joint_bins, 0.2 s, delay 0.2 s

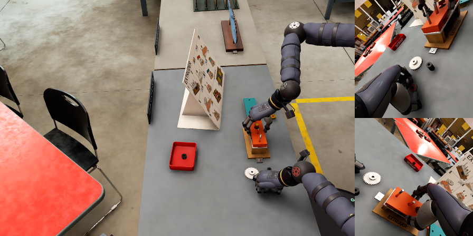R joints 78 23 -101 113 36 -75 87, 476 8 919, -1 0 -100, 97 25 -1, 48, tips 14 16 124, 23 78 125, 6 79 125, -10 42 56, -22 41 51. L joints 17 63 -52 125 22 -55 50, 416 228 836, 0 0 -100, -96 27 0, 15, tips 17 -26 107, 17 -69 108, 6 -44 75, -10 -40 66, -22 -39 59. Torso joints 742. Base. Camera 488 973 1923, 23 -68 -70, -96 -25 -7

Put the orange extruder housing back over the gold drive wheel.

128 129 128 129 127 129 127 93 125 95 138 129 144 132 128 143 133 128 128 128 128 128 128 128 128 128 128 128 128 128 22 128 124 128 128 132 128 128 128 128 128 128 128 128 128 128 128 128 128 128
